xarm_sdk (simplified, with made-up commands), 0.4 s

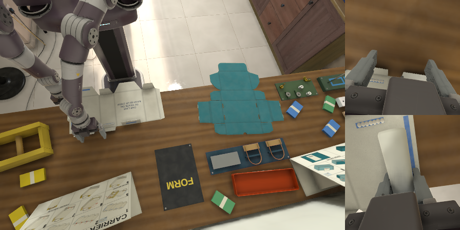R 399 -194 33, 25 0 -97, -1 -100 -1, 39. L 582 -93 67, 34 0 -94, -1 -100 -1, 94. Base. Camera 805 189 907, -30 14 -94, 20 98 8
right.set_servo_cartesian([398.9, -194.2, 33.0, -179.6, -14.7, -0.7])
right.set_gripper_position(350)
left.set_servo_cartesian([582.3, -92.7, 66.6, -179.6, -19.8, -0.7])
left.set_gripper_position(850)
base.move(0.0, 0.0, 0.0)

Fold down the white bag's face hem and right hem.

right.set_servo_cartesian([399.3, -196.3, 11.3, -179.8, -14.7, -1.0])
right.set_gripper_position(291)
left.set_servo_cartesian([582.7, -91.2, 66.7, -179.9, -19.9, -0.7])
base.move(-0.1, -0.1, 0.0)
